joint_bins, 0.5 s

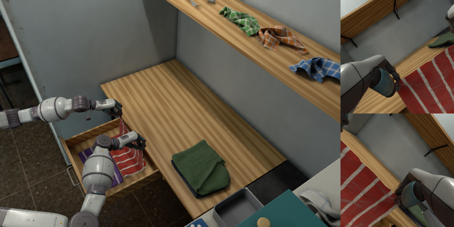R joints 89 32 -80 96 4 -69 68, 890 -72 935, 47 -19 -86, 88 10 46, 0, tips 18 53 153, 30 64 155, 7 64 156. L joints 59 37 -33 98 20 -48 31, 892 228 942, 46 -6 -88, -87 14 -47, 0, tips 22 -54 151, 31 -69 154, 5 -64 152. Torso joints 472. Base. Camera 482 -986 2212, 39 59 -71, 85 -53 2

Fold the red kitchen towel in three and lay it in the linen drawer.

124 116 128 94 128 151 124 0 128 128 128 128 128 128 128 128 128 139 117 118 92 133 144 119 0 128 128 128 128 128 128 128 128 128 128 128 128 128
